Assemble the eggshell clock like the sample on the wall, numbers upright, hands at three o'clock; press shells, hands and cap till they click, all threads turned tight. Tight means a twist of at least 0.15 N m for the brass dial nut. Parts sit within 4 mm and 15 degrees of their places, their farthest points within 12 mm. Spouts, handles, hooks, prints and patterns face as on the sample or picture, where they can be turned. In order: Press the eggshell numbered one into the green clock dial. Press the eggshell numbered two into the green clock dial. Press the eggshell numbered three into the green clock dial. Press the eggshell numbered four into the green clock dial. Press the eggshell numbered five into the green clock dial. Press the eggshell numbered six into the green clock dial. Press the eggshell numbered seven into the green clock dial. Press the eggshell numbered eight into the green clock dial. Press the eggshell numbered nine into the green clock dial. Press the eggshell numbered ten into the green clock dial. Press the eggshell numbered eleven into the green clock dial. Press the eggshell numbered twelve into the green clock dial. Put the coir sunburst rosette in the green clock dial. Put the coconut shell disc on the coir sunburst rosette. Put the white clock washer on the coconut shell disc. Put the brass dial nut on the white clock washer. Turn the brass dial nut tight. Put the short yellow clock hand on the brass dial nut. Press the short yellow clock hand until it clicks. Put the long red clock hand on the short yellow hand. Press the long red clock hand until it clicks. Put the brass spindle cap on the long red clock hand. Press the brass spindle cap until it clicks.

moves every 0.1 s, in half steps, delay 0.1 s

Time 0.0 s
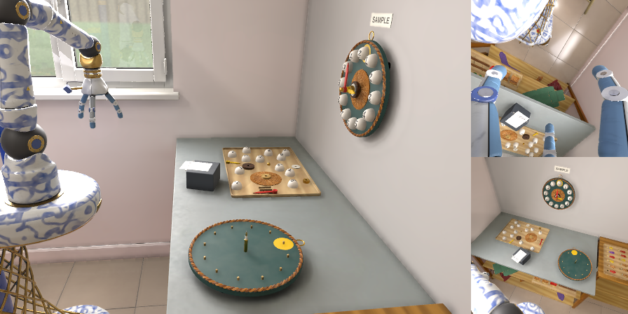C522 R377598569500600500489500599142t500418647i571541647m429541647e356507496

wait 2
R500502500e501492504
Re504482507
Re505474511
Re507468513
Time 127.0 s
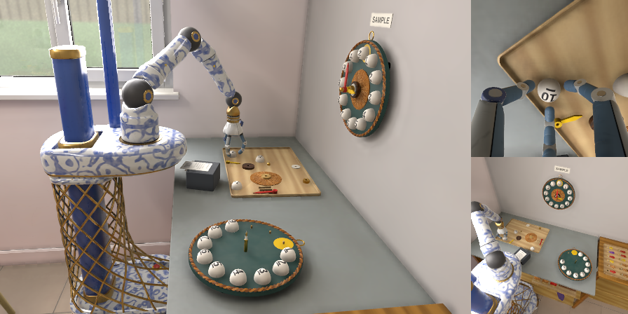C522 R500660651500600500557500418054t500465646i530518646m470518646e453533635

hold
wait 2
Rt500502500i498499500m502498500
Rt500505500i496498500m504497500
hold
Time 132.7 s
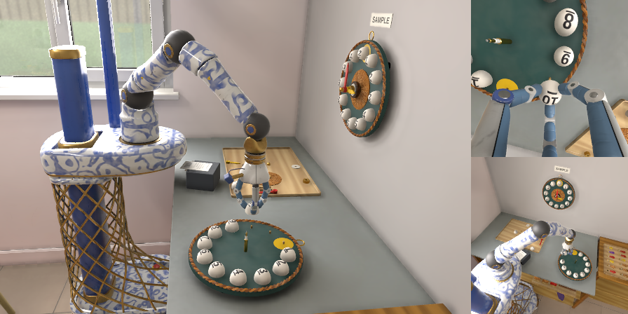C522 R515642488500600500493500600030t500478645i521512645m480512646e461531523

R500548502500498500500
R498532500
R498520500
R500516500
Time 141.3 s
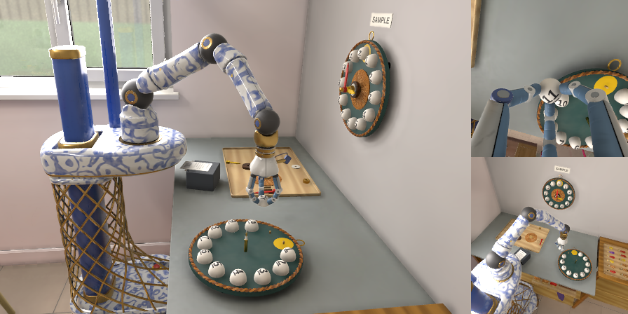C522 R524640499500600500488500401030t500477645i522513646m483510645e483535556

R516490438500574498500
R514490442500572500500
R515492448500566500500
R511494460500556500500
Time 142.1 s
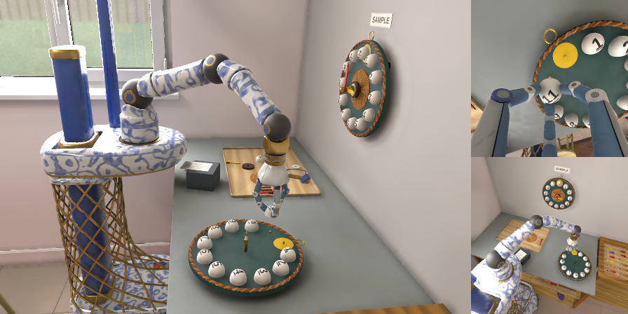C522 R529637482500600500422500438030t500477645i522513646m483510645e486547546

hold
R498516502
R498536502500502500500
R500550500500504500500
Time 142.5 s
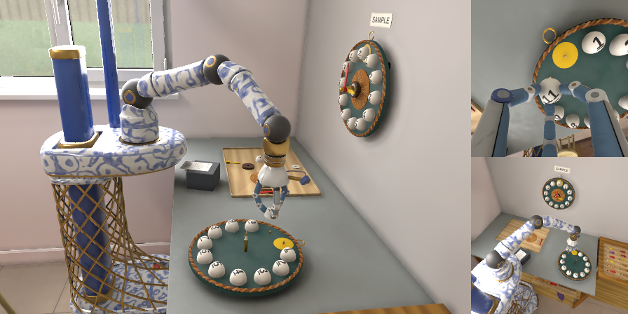C522 R528641482500600500421500439030t500477645i522513646m483510645e487549546

R500552500500504500500
R498542502
R500530502500504498500
R500520500
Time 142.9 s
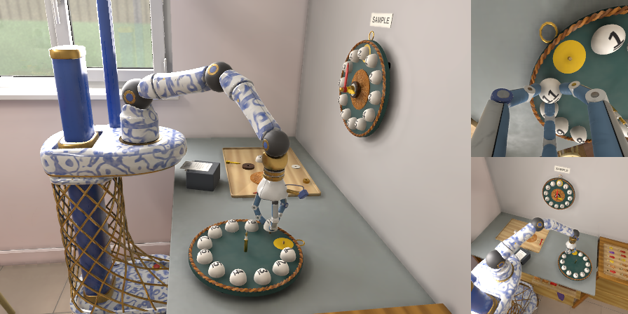C522 R528650483500600500420500441030t500477645i522513646m483510645e488553545

R498516500m528484481
R500516500
R500518500
R500518500
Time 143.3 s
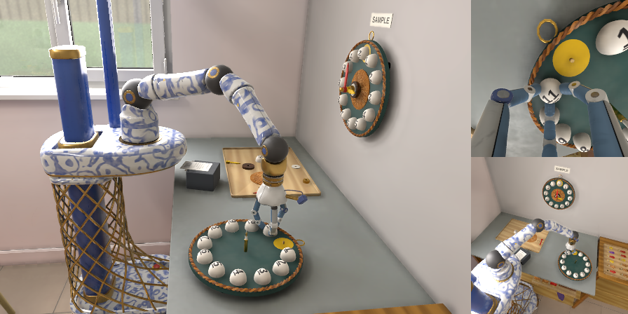C522 R528654482500600500419500441030t500477645i522513645m483510645e488556544

R500522500
R500528500i470482481m529483480
R500534500
R500534502502500502500
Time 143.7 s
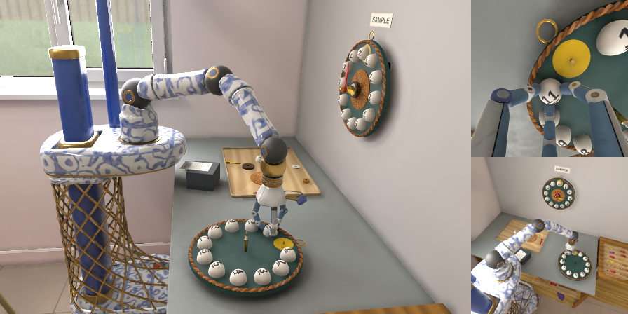C522 R528654482501600499419500441030t500477645i522513645m483510645e488557544

hold
hold
R500524500t500513495i484490493m516491492e504516504
R500514500t500500501i499500500m501500500
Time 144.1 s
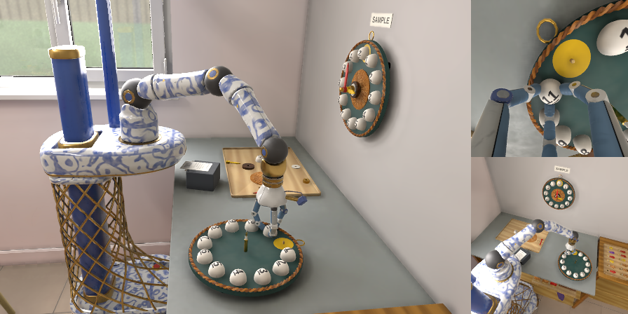C522 R528654482501600500419500441030t500477645i522513645m483510645e488557544

R500506500t500499500i501500500m499500500
R500498502t500498500i501500500m499500500
R500476502t500498499i501500500m499500500
R500454510t500498500i501501500m498501500
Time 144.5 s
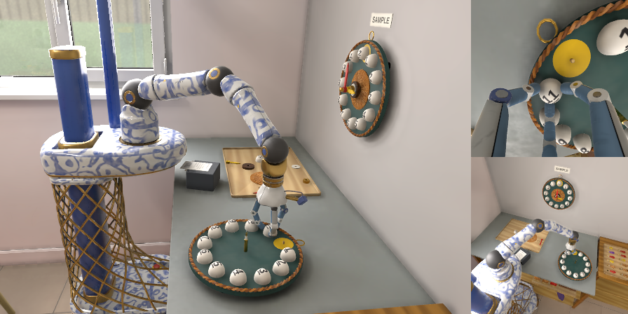C522 R528652482500600500419500441035t500474646i524515646m481511646e488555545

R499448540500494500500t500492500i506503500m490506500
R500454574500488500500t500493501i506503501m490506501
R501474598500488502500t500494501
R501492608500488502500m496502501
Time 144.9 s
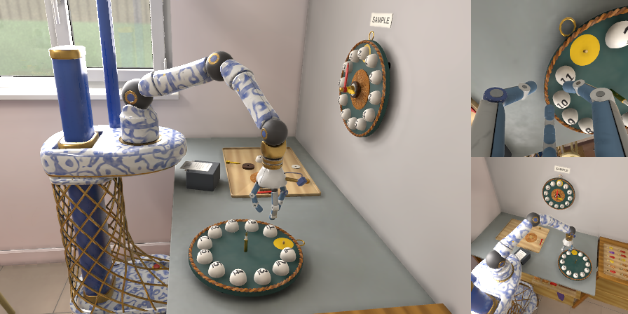C522 R528643497501600500423500436050t500467646i529517646m472516646e488543557

R501502610500486502500t500498500
R501504610502486502500t500499500
R501506610502488500500e492474572
R503506610500488500500
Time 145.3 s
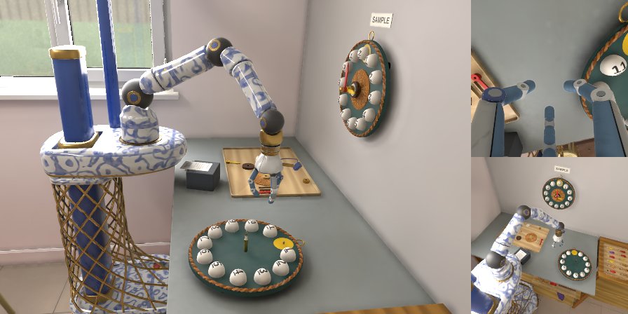C522 R529644518500600500429500429053t500465646i530518646m471517647e486537569

R501506608500486502500
R501506608502486502500
R501506608502488500500
R501506608500488500500
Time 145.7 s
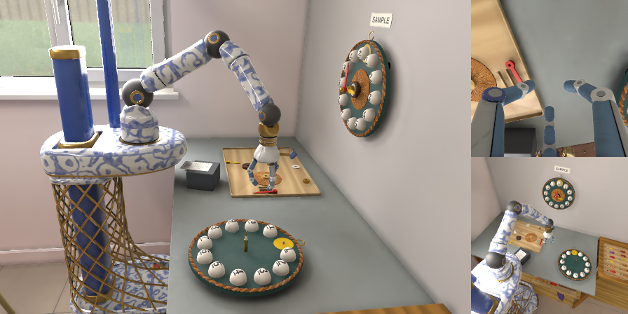C522 R529645545500600500437500422053t500465646i530518646m470517647e482531588

R501506610500488500500
R501506610500486500500
R501506608500486502500
R501506610502488502500
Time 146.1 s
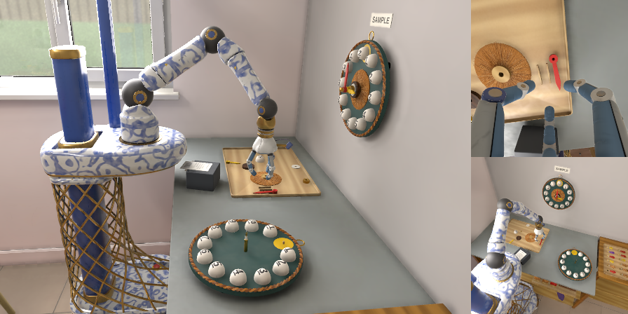C522 R530647570500600499446500416053t500465646i530518646m470517647e477529601

R501506608502488500500e478506557
R501506608500488500500
R501506610500488500500
R501506608502486500500
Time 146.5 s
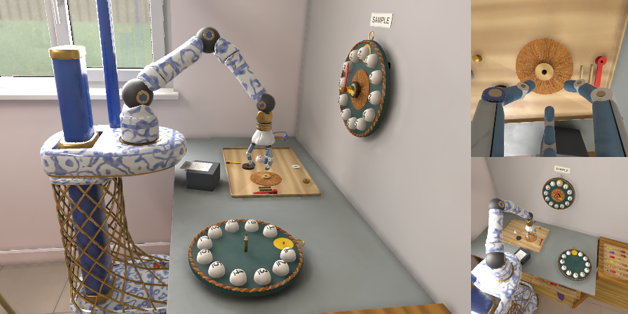C522 R530648594500600499454499411053t500465646i530518646m470517647e472531614

R501506608502486500500
R501506610500488500500
R501506610500488500500
R501506604502486500500
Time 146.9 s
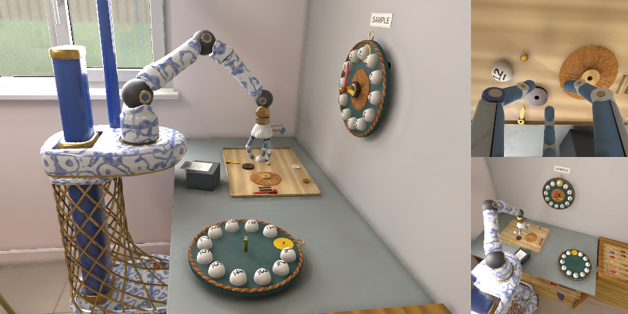C522 R530649619500600499463499407053t500465646i530518646m470517647e467535624

R501506594502486500500
R500504582502488500500
R500502560502488498500
R499502536500488498500
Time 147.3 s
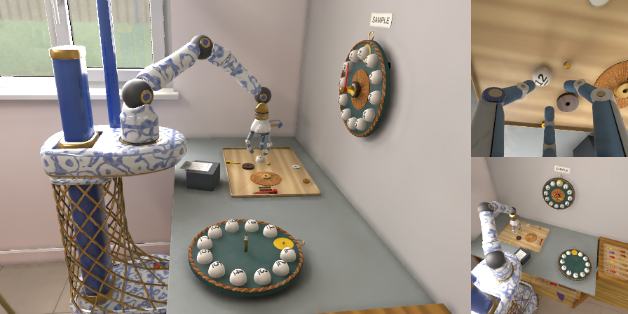C522 R531650635500600500471500404053t500465646i530518646m470517647e465539630

R500502518500492500500
hold
hold
hold
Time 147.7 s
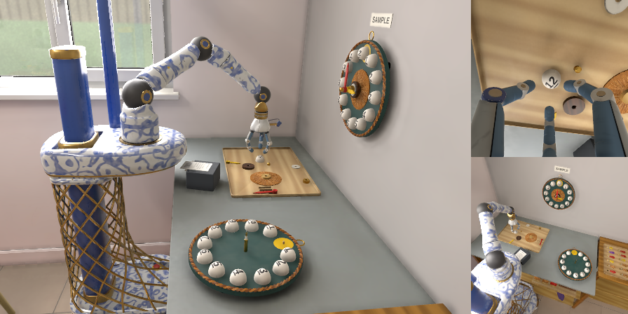C522 R531651639500600500476500403053t500465646i530518646m470517647e465541631

R506512498
R512526498
R510536498
R504538498
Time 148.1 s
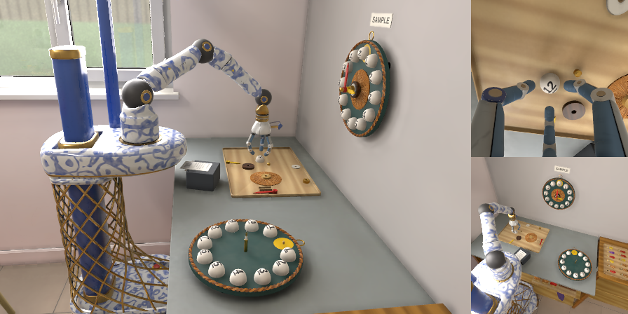C522 R533656639500600500476500403053t500465646i530518646m470517647e467545631

R500532498
R500520500
R500510500
hold
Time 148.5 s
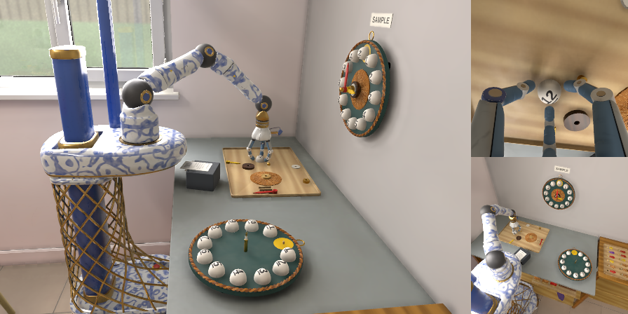C522 R533661638500600500476500403053t500465646i530518646m470517647e469548631

hold
Rt500502500i498498500m503498500
Rt500504500i496497500m505497500
Rt500504500
Rt500504500i496498500m505497500
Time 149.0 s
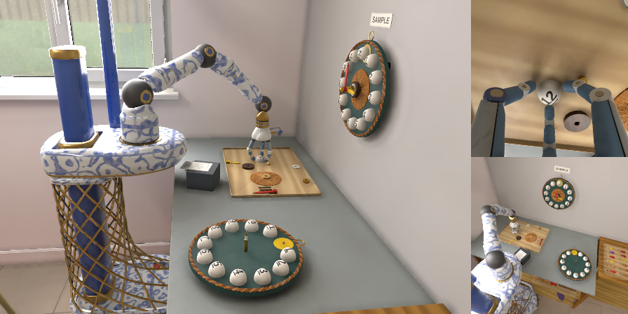C522 R533661638500600500476500403045t500469646i527515646m474515647e469548631

Rt500504500i496498500m505497500
Rt500504500i496498500m505497500
Rt500504500i496498500m505497500
Rt500504500i496498500m505497500
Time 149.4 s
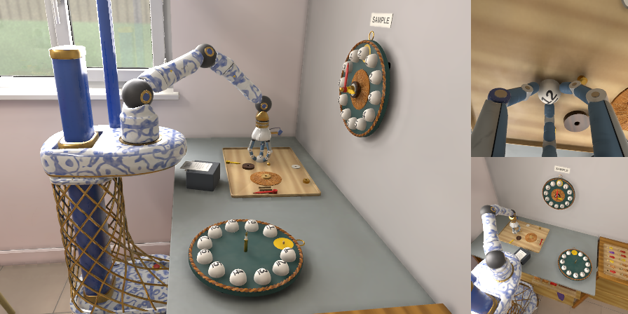C522 R533661638500600500476500403036t500473646i523513647m479512647e469548631

Rt500499500i500499500m501499499
Rt500509496i488493494m513493493
Rt500519491i476486486m525486485
Rt500527487i468482479m532482478
R500496500m530483479
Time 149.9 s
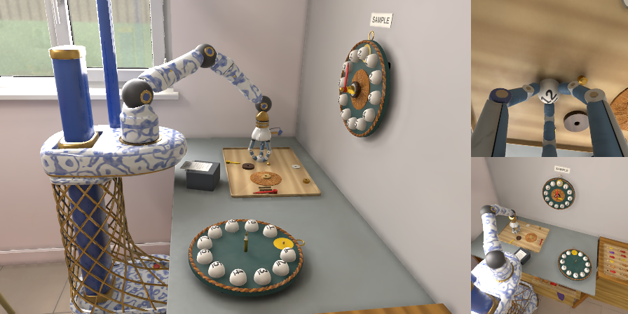C522 R533661638500600500476500403030t500475646i521512645m482510646e469548631

R500476498
R500454490
R501450460500506500500e490462488
R504454428500512500500
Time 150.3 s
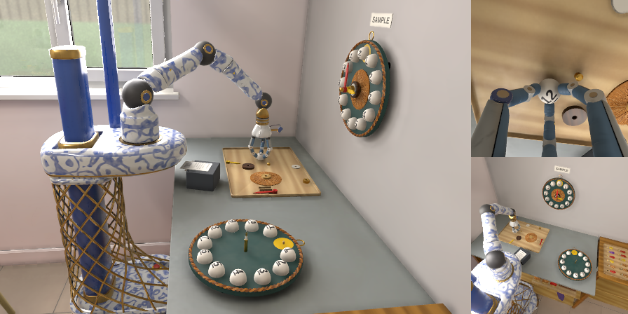C522 R533656638500600500476500403029t500476645i520512645m482510646e468544631

R506470408500514500500
R505484398500514500500
R505490394500514500500
R503492392500514502500
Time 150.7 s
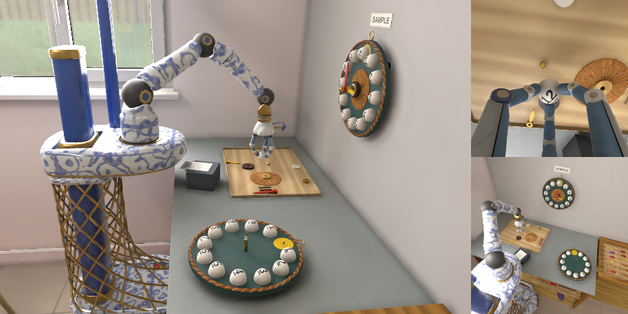C522 R534649616501600501465501406029t500476645i520512645m482510646e470534621

R505492392498514502500
R505492394498514500500
R505490396500514500500
R503490394500514500500
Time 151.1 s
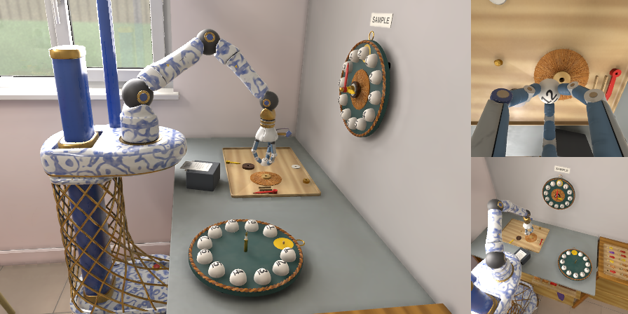C522 R534647595500600500456500410029t500476645i520512645m482510646e474532613

R503492394498514500500
R505490394498514500500e521504455
R505490394500514500500e523506453
R503492394500514500500
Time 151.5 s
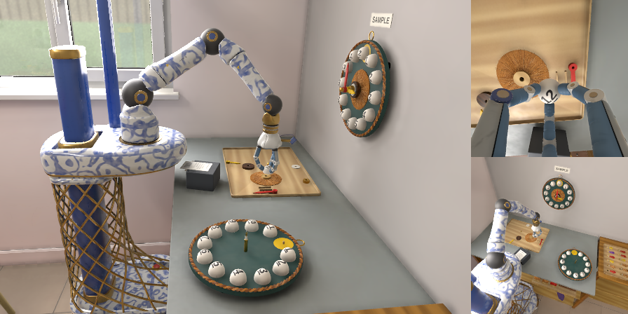C522 R535645571500600500447500415029t500476645i520512645m482510646e479531602

R505492394498514500500
R505490394498514500500
R505490396500514500500
R503492396500514500500
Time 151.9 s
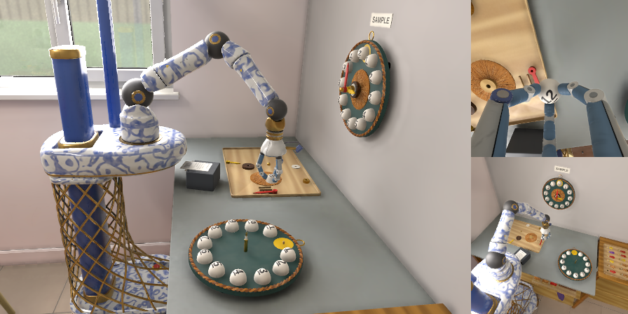C522 R536643545500600500437500423029t500476645i520512645m482510646e485534586

R503492394498514498500
R505490392498514498500
R505490394500514500500
R505490396500514500500
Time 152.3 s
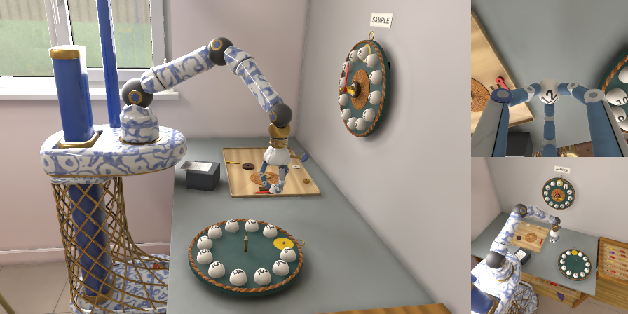C522 R537641524500600500430500429029t500476645i520512645m482510646e487538575

R503492394500514498500
R503492394500514498500
R503492394500514500500
R503490396498514500500
